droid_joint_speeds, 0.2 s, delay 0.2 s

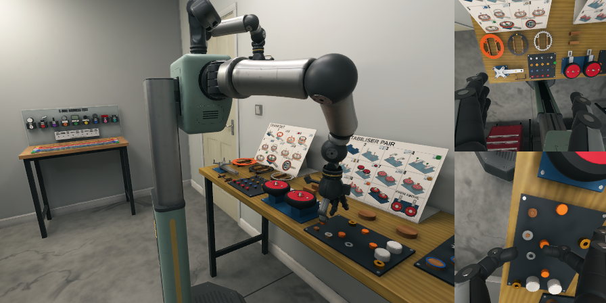R joints 89 78 -119 118 -62 -14 102, 365 -403 68, 1 1 -100, 91 42 1, 33, tips 0 -26 129, 23 99 132, 0 24 130, -23 98 133. L joints -20 146 51 110 -82 54 -120, 431 223 529, 0 0 -100, 0 -100 0, 126, tips 0 76 145, 23 -74 147, 0 -74 147, -23 -74 147. Torso joints 870. Base. Camera -208 -980 495, 34 91 -24, 93 -36 -3

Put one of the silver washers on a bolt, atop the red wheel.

[-0.15, -0.07, -0.04, -0.12, 0.19, -0.04, -0.08, 0.74, 0.000, 0.000, 0.000, 0.000, 0.000, 0.000, 0.000, 0.000, 0.000, 0.000, 0.000, 0.000, 0.00, 0.00, 0.00, 0.01, 0.00, 0.00, 0.00, 0.00, 0.000, 0.000, 0.000, 0.000, 0.000, 0.000, 0.000, 0.000, 0.000, 0.000, 0.000, 0.000, 0.000, 0.000, 0.000, 0.00]
